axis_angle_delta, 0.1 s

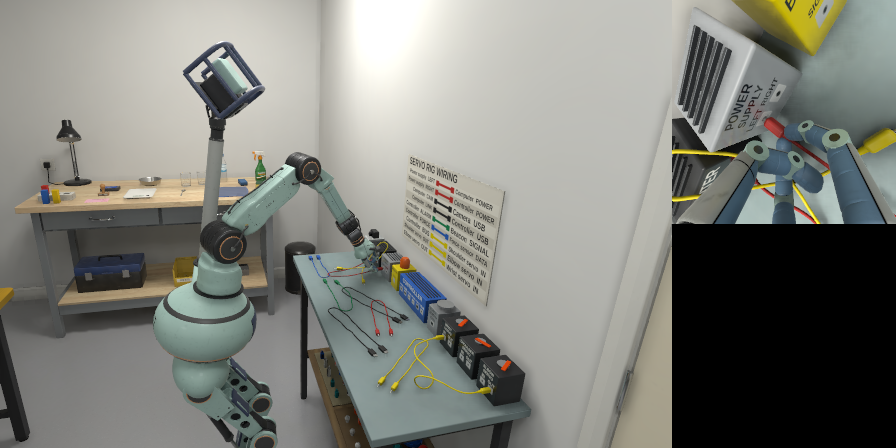R 599 226 39, 55 -2 -83, -83 0 -55, 15, tips 0 28 100, 9 4 143, -8 5 143. Base. Camera -11 -1343 795, 25 92 -32, 97 -25 3

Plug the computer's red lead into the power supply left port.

position: 0.7 0.2 0.2; rotation: 0.07 -1.00 -0.04 0.3; gripper: 1.4; thumb: 0.0 0.0 0.0; index: -1.6 -0.7 -1.0; middle: 1.6 -0.9 -1.1
base: 0.0 0.0 0.0
